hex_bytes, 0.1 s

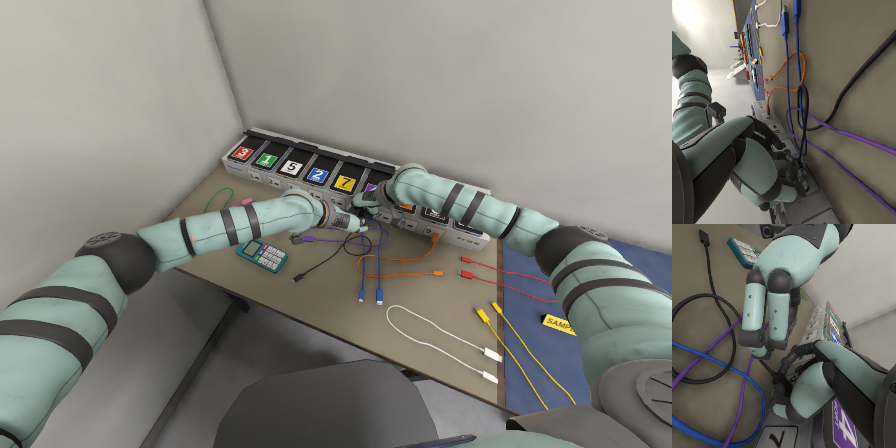R 84 549 417, 3 99 11, -93 -2 37, 4, tips 15 27 90, 20 51 92, 5 38 52. L 58 520 380, 26 70 67, -93 0 36, 18, tips 14 -18 91, 14 -61 92, 5 -36 62. Base. Head -9 46. Camera 1329, 2 82 58, 100 -2 0

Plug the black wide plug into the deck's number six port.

800800800800800800FFF7F57B382881486984A8008008007F97FF7E3800800800D348007E580080080D800800800800800800800800800
